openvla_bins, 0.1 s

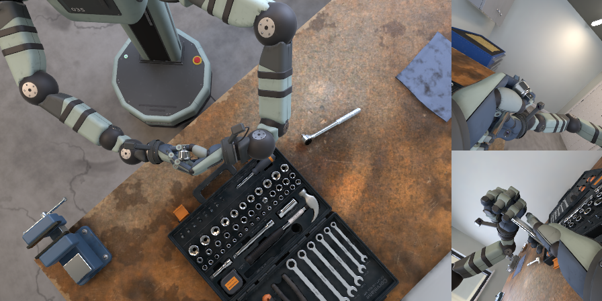R -65 -22 816, 75 -59 -30, 61 79 -3, 0, tips 54 81 67, 19 54 80, 4 56 84, -10 52 80. L -122 -2 743, -90 -42 10, 43 -90 10, 0, tips 12 -40 102, 18 -45 105, 4 -44 104, -10 -40 102. Camera 984, 0 -11 -99

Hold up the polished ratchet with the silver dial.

127 127 129 126 128 126 0 128 128 128 128 128 128 128 128 128 128 128 128 128 128 128 128 128 128 0 128 128 128 128 128 128 128 128 128 128 129 128
